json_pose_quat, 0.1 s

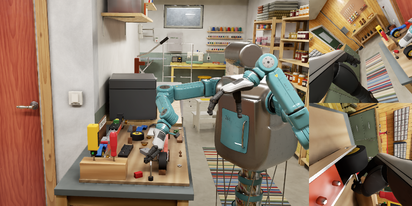R 612 -5 951, 52 -24 -82, 43 90 1, 9, tips 16 29 124, 16 61 126, 6 45 62. L 458 312 1217, 17 -5 -98, -95 25 -17, 96, tips 15 12 123, 21 -106 124, 4 -106 125. Base. Camera 1207 1203 1495, -45 -87 -21, -89 46 1
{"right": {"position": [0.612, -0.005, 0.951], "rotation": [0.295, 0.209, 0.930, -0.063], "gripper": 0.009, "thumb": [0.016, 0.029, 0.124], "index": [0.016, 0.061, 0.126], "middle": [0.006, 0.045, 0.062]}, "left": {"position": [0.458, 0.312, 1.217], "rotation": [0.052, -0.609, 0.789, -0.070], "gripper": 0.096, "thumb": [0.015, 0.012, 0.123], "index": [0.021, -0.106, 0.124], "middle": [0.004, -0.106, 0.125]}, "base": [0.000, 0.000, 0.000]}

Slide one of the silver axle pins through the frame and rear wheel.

{"right": {"gripper": 0.010, "thumb": [0.016, 0.027, 0.124], "index": [0.016, 0.063, 0.126]}}
